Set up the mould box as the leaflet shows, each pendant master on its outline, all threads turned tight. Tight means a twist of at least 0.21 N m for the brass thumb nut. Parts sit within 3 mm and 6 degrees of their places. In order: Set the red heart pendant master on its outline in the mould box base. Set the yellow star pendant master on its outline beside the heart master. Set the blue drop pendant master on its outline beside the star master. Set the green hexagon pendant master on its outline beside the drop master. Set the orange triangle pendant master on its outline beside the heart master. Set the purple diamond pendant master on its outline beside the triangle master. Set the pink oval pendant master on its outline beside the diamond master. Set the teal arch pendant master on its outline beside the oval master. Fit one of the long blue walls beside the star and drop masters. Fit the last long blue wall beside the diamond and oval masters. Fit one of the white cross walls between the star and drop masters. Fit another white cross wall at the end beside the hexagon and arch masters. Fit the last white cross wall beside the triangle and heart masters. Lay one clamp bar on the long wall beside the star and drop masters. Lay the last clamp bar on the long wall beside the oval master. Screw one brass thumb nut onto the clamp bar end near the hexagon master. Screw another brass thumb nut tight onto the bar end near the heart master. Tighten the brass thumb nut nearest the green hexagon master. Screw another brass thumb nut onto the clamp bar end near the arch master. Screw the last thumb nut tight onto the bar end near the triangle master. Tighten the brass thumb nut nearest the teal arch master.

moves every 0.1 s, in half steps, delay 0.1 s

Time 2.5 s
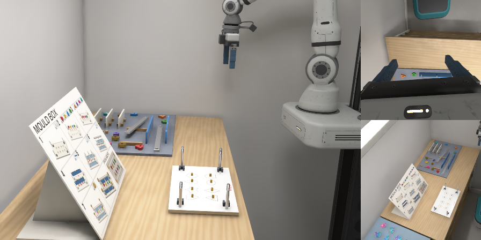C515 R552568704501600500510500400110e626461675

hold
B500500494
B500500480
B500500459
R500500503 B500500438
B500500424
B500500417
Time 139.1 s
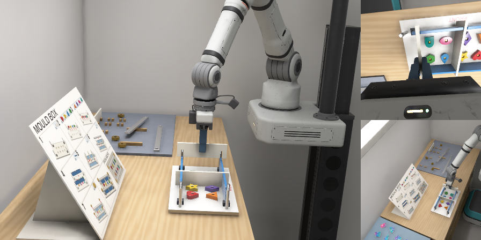C515 R520616577500600501497501400005e559487625

R500500500
R500502500
R500506500
R500508500
R500508500
R500510500
R500514500
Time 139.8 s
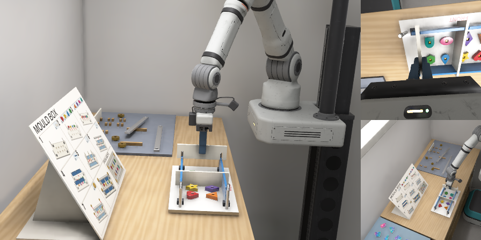C515 R520617577500600501497501400005e559488625

R500518500
R500518500
R502518501
R502514501
R500512500
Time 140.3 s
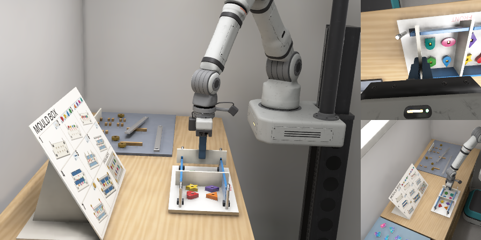C515 R521622577500600501497501400005e557490623

R498508499
R500506500
R500504500
hold
hold
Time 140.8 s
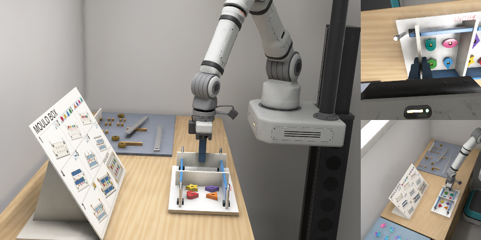C515 R520624577500600501497501400005e556491622

hold
R500506500
R500514500
R500518500
R500516500
R500514500
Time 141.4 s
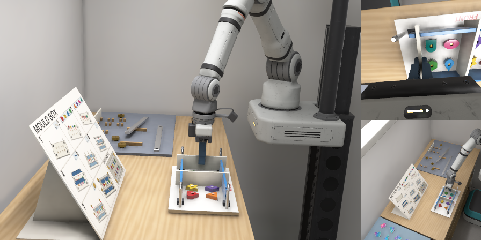C515 R520626577500600501497501400005e555493621

R500512500500500500510
R500506500500500500509
hold
hold
hold
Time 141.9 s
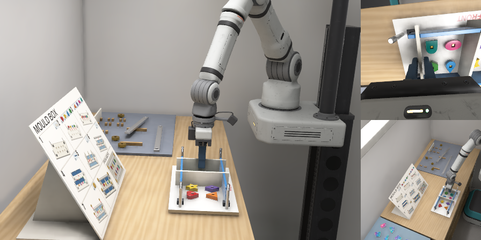C515 R520628577500600501497501400014e555494620

hold
R502484501
R499466502
R496438505
R489422514500500500504
R469428544500502500500
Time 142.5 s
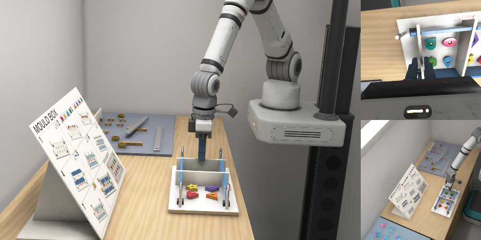C515 R520620578500600501497501400014e557490623

R447452573500508500500
R432476592500514500500
R428492594500520500500
R428496594500526500500
R430500595502534501500
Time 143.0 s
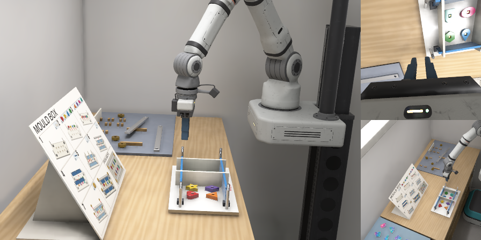C515 R506611596500600500486500401018e554483636

R429500596502538501500
R429500596502540501500
R427500595500540500500
R428500594500540500500
R430500595500540500500
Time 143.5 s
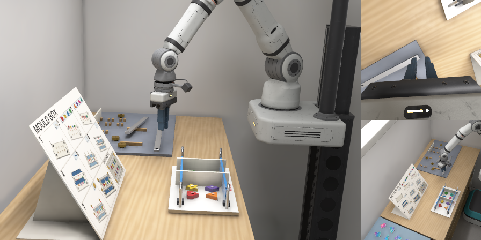C515 R487611620500600500455500411018e545484648

R430500595502540501500
R429500596502540501500
R429500596502540501500
R429498596500540500500
R430500595500540500500
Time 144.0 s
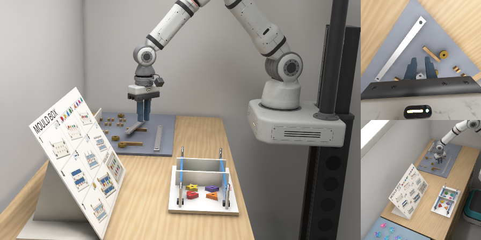C515 R469611643500600500427500432018e536487659

R428500594500540500500
R430500595502540501500
R429500596502540501500
R430500595502540501500
R428500594500540500500
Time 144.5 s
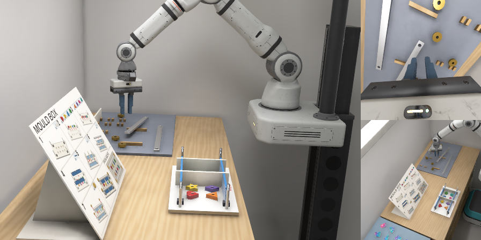C515 R449611669501600500407501464018e524497674

R428500594500540500500
R429500596500538500500
R429500596502534501500
R430502595502528501500
R431506593502524501500
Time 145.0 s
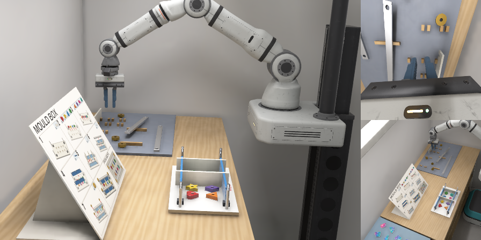C515 R431611693501600500400501494018e514511685

R433518590500516500500
R439530579500510500500
R459540554
R479536527
R494520508
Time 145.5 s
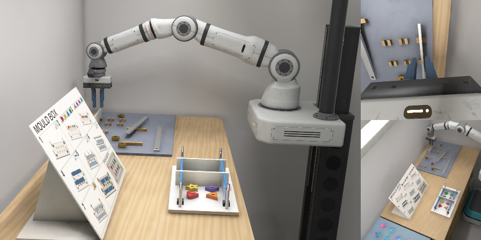C515 R419619709502600500400502503018e506532694

R499506502
hold
hold
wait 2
R499510494
R500522490
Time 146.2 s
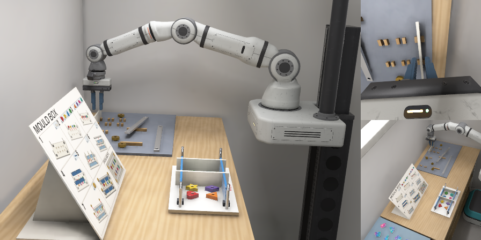C515 R419620709501600500400501503018e506533694

R502538491
R501542496
R501536498
R498522499
R500508500
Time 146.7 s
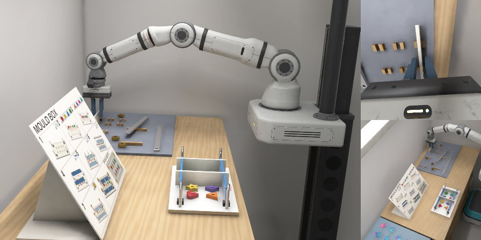C515 R419628708501600500400501503018e505537694

hold
hold
R500500500502500501482
hold
R501500498500500500500
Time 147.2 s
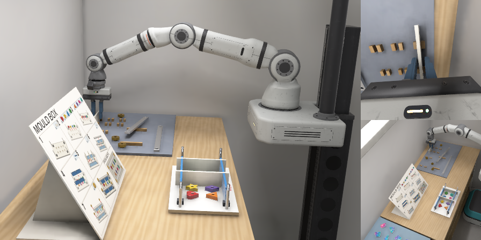C515 R419629708501600501400501503012e505537694

hold
hold
hold
R500484500
R501464498
R507434488
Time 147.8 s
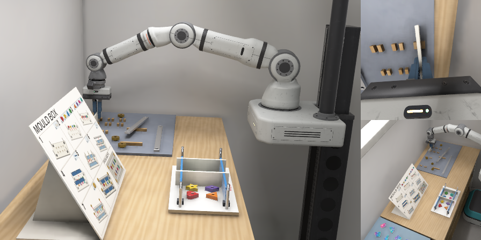C515 R419628708501600501400501503005e505537693

R516418472
R531424443500498500500
R546444417500494500500
R555466399500490500500
R556478394500486500500
